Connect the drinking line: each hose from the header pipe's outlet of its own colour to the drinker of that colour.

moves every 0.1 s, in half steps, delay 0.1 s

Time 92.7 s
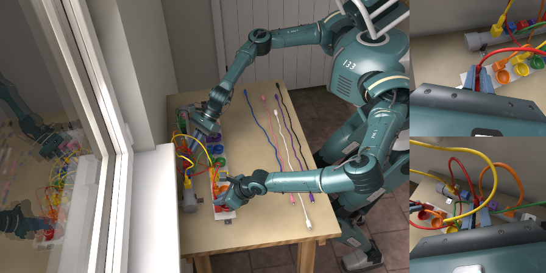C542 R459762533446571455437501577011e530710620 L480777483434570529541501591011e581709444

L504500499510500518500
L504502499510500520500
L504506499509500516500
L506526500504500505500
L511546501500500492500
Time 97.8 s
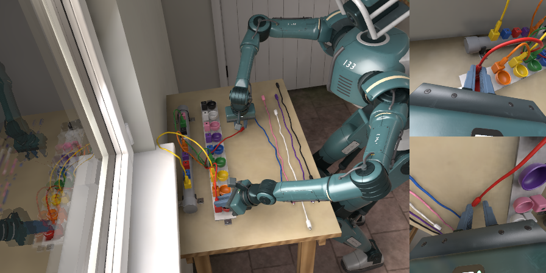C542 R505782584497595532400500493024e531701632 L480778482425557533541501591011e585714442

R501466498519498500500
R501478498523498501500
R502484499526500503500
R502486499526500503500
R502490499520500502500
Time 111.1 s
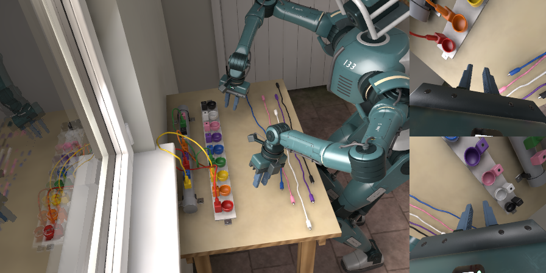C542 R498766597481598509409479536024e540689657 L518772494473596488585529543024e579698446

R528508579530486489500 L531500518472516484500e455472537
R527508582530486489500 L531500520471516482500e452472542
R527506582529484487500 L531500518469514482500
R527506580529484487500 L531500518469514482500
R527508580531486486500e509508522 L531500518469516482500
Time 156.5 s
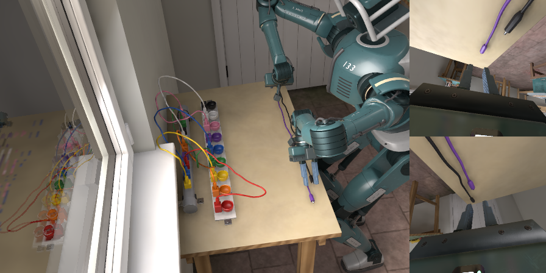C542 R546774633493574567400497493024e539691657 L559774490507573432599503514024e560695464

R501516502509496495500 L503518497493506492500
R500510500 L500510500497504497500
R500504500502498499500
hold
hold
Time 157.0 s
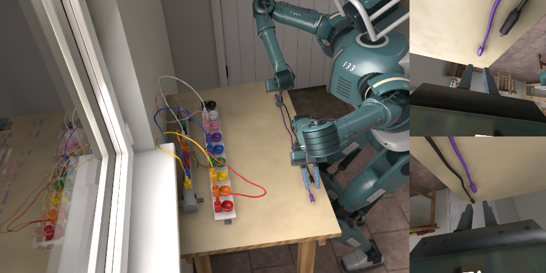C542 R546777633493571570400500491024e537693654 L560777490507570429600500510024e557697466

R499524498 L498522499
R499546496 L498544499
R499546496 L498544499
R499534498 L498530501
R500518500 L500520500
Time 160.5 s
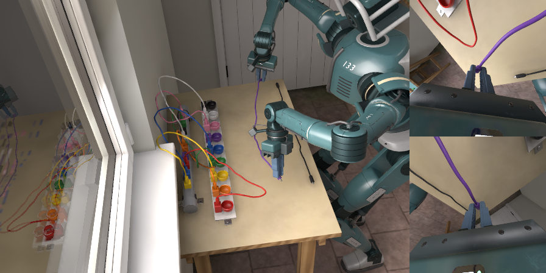C542 R527759629494598518410487542011e563690686 L527761495496594465562530573012e571691454

R450486486474518510500 L414488518516474524500e481498519
R450486486474518510500 L414490518516474524500e479498521
R450486486476518510500 L416490519518476524500e479504519
R449486482476520510500 L419490523518474524500e479504519
R449490472474520510500 L430492532515474523500
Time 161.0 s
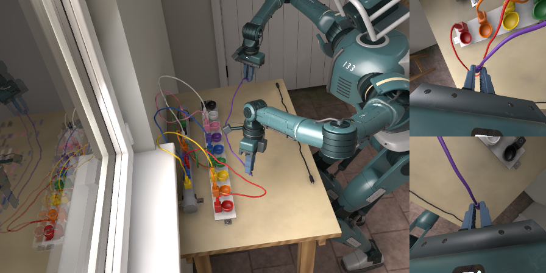C542 R514755625486599496420492559011e565693688 L504758499482596477534528590012e565691459

R452492460474518510500 L445494544515474523500
R454496451474518510500 L460496554518474524500
R453498443474518510500e478496482 L471498561518474524500
R453500441476518510500 L474500565515476523500
R453500441476520511500 L474500566515476523500
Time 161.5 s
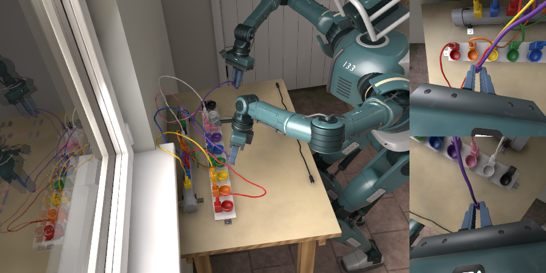C542 R501754611475594475432501573011e560693684 L493757514467593484506519598012e559692466

R453500441474518512500 L473498569517476522500
R455502443477516513500 L472498571516478524500
R460512445482512516500 L468500579512482526500e467498556
R467520447487508521500 L461502585508488525500
R468526449491506524500 L450506576504492526500
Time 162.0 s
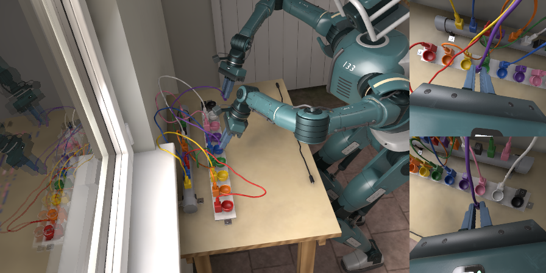C542 R489756596459584463441507581011e552695678 L484757534449585487486506599012e550693480

R467532445493504525500 L438512557502496527500
R467536439492502523500 L424518525502496527500
R469536439494502521500 L417520502503496524500
R473532446495502516500e464532457 L424520492501498516500
R478526456497500511500e472524463 L442518488501500510500
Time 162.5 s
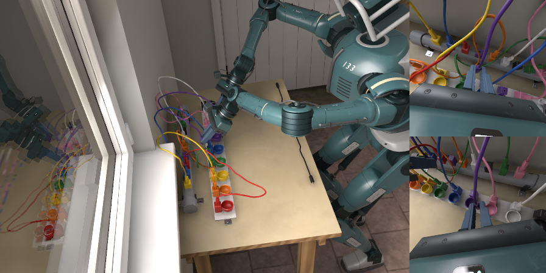C542 R481766580444572459443501582011e543702668 L465762541433573486481501598012e544700491

R485516473 L464512490
R491510486 L479506492
R496502495 L491500497
R499502496 L496500499
hold
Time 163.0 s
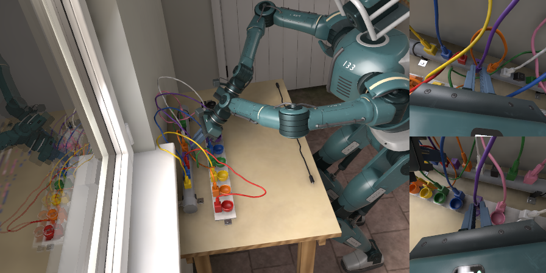C542 R479768576442570459442500582011e540705664 L459764540431571486481501598012e543702493

R500500500
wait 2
L487500506
L472502513
L466508511
R497502497 L467514502
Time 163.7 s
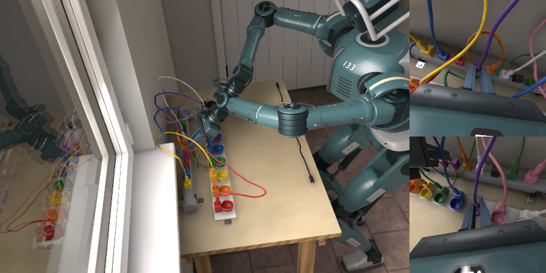C542 R479768576442570459442500582011e540705664 L455764541431571486481501598012e542705497

R481506485 L479514494499500502500
R467512475 L493512490
R470516478 L498508488500500500500
R481514487 L500504487
R490512495 L501506491
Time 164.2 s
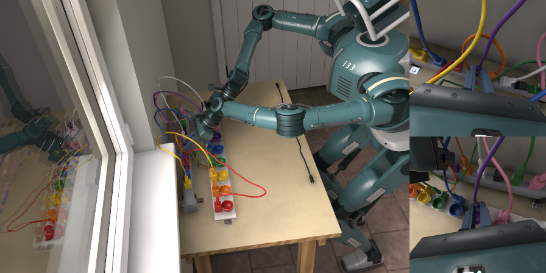C542 R474771571442571459442500582011e537707658 L451767539431571486481501598012e542707497

R495514497 L501510498
R500520500499502498500e498502494 L499518498499500498500
R501522502501502498500e498504492 L499522498501498496500e497508509
R501520504 L501522496
hold
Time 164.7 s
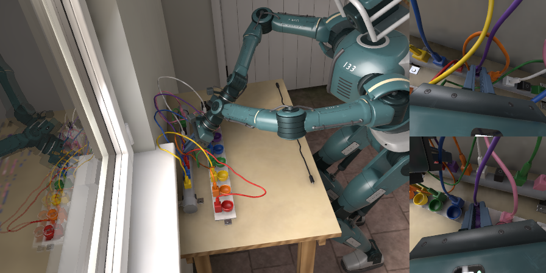C542 R473774571442570459443500582011e536708656 L452768539431571486481501598011e542707498

hold
hold
R502534506506502492500 L500534494500498492500
R502550508507502488500 L501548491501498489500
R503562510509502487500 L501562491500498485500
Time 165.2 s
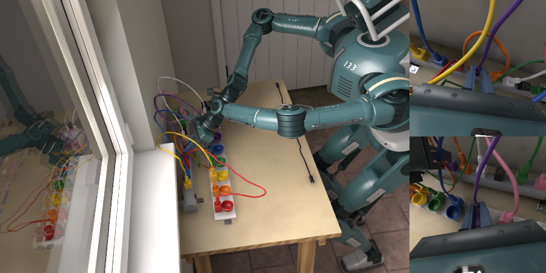C542 R473775571442571459443501582011e536709656 L452769539431571486480500598011e542708498

R504568511508504485500 L503572489499498484500
R504570511 L503570489
R504566511 L503564489
R502544508508500491500 L502542493500498492500
R501520504503498497500e500498500 L501518496497500497500
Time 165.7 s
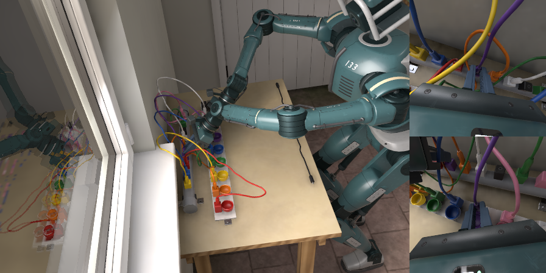C542 R473775571442570459444501583011e536710656 L451770539431571486480500598011e542709498

R501506502502498499500e501492502 L501506498498500499500
R500496500500498500500 L501496498498500501500
R500494500 L501494498
hold
R500494500501500502500
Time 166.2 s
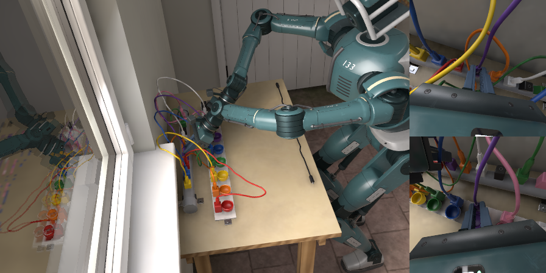C542 R473775571442571459443501582011e536709657 L451770539431571486481501598011e542708498

hold
hold
R502498499500500500500 L502498499500500500500
hold
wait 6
R500498500500500500513 L500498500500500500513
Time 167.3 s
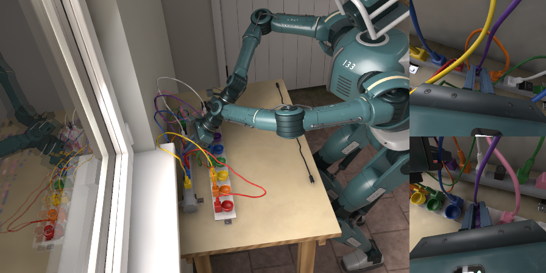C542 R473775571442571459443501582011e536709656 L451770539431571486481501598011e542707498

hold
L502502499
hold
hold
R506496505 L506492500
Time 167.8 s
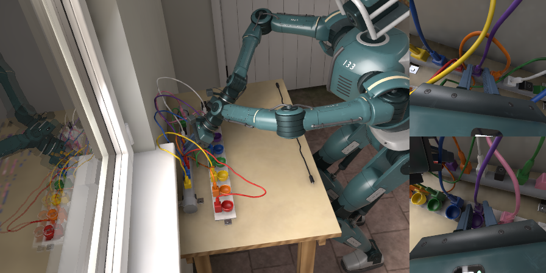C542 R473775571442571459443501582024e536708656 L452770539431571486481501598024e542707498

R514484510499500502500 L517480501
R527468519501498502500 L538466507498502501500
R540456528504498499500 L562460512494504495500
R547458536509496495500 L582464515493510490500
R546472542514492491500e525454532 L595476517488514483500
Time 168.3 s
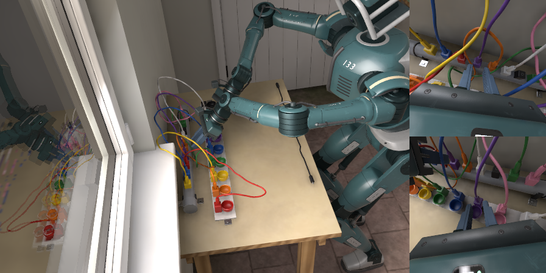C542 R481767577443572460441498581024e540703665 L464762541433573486485505599024e544699491

R541490546520488490500 L598488514485518477500
R537500547526486488500 L597496508482520476500e514464483
R534508548527484485500 L587502496482522476500
R534508548527484485500 L575508485480522475500
R534508550526486488500 L565510480482522474500
